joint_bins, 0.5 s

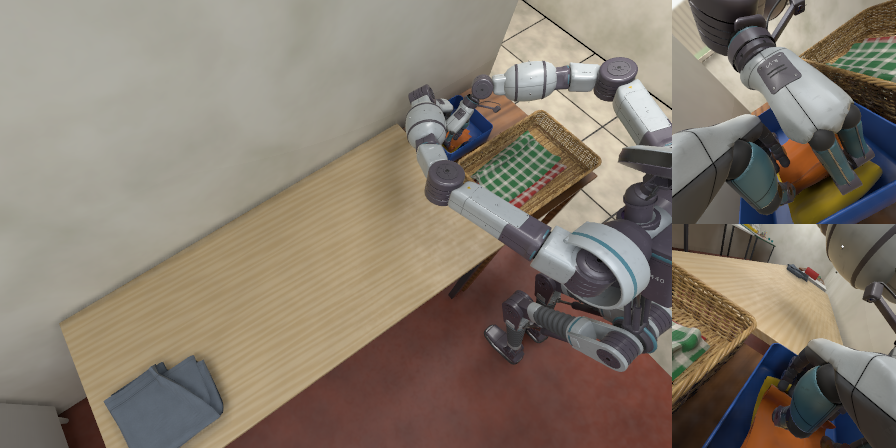R joints 118 32 -104 79 122 -50 -58, 801 -33 10, 0 0 -100, 0 100 0, 27, tips 21 35 153, 30 82 154, 6 82 155. L joints 114 16 -97 53 124 -60 -66, 895 -35 15, 1 0 -100, 1 100 0, 26, tips 21 -35 153, 29 -82 154, 6 -82 154. Torso joints 380. Base. Camera 144 966 1500, 37 -22 -90, -57 -82 -4

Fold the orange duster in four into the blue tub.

128 127 128 128 127 128 129 61 128 129 129 128 126 128 128 126 128 128 129 128 129 128 127 128 60 128 126 128 128 130 128 128 130 128 128 128 128 128
